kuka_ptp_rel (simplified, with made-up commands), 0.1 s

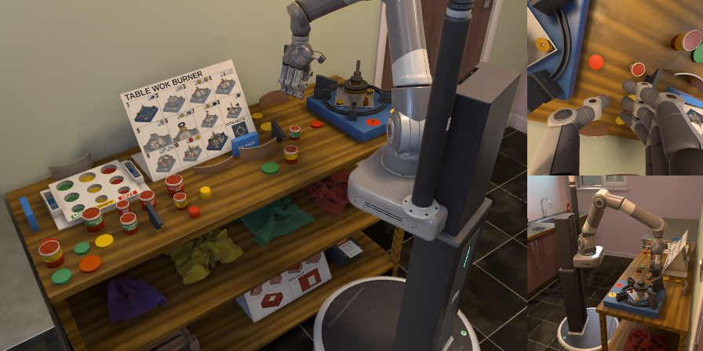R joints 48 29 37 97 -35 72 -117, 583 -167 157, 0 6 -100, -1 100 6, 20, tips 0 -22 176, 30 20 178, 0 21 178, -30 20 178. Torso joints 742. Base. Camera -421 1128 1010, 54 -59 -60, -75 -65 -4

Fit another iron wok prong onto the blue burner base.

PTP_REL {A1 -2.53, A2 -0.21, A3 -0.55, A4 1.40, A5 0.74, A6 -1.71, A7 6.59}
GRIP(21.4)
